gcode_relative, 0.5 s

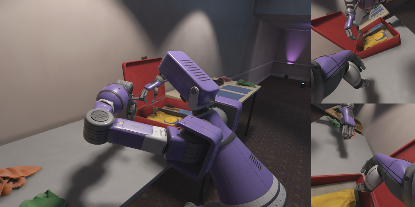R 558 -285 183, 4 8 -100, 53 84 9, 37, tips 15 21 124, 21 72 125, 4 73 126, -12 72 122. L 494 -13 163, 2 -5 -100, -39 92 -5, 35, tips 15 -22 124, 21 -72 126, 4 -71 126, -12 -72 121. Base. Camera -127 850 604, 47 -83 -31, -85 -51 9

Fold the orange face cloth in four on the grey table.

T1 G91 G1 X0.0 Y0.0 Z0.0 A0.0 B0.0 C0.0 S36.7
T2 G91 G1 X0.0 Y0.0 Z0.0 A0.0 B0.0 C0.0 S34.7
M100 (base) 3.1 82.4 2.2
